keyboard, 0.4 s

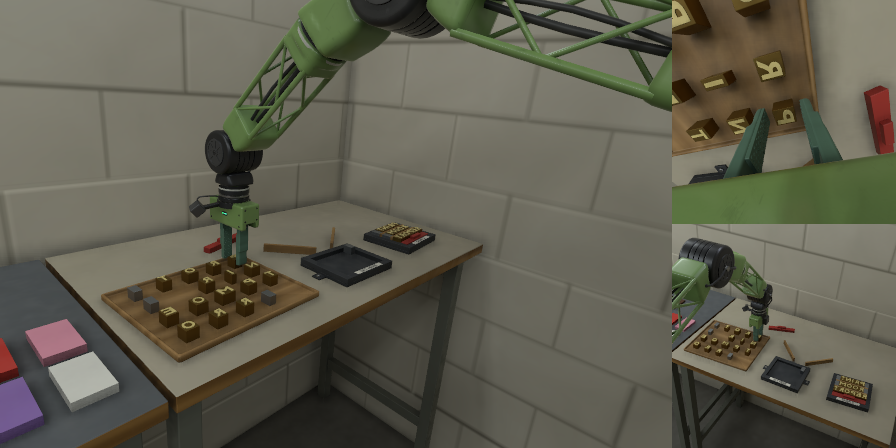R -198 375 855, 0 100 0, -78 0 63, 40. Base. Camera 395, 2 30 95, 100 -8 0

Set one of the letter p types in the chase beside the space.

> f3
